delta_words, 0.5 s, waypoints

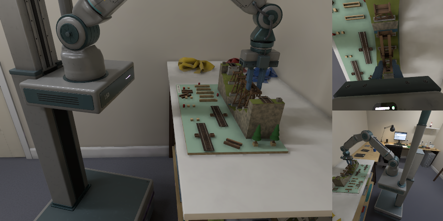R 300 300 740, 0 100 0, 100 0 3, 25. Base. Camera 440, 0 47 88, 100 0 0

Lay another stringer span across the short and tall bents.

R down 1 open 15 B500500500
